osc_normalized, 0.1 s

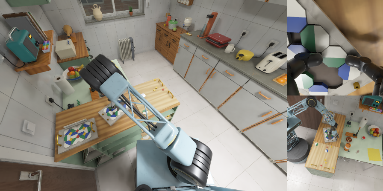R 613 470 28, 0 0 -100, 100 2 0, 43, tips 0 -37 158, 30 109 169, 0 30 160, -30 108 169. Base. Camera 15 201 908, 62 -3 -79, -4 -100 0

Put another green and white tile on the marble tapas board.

[0.000, 0.000, 0.000, 0.000, 0.000, 0.000, 0.39, 0.000, -0.010, 0.005, 0.000, 0.009, -0.005, 0.000, 0.011, 0.001, 0.000, 0.007, -0.005, 0.000, 0.000, 0.000]
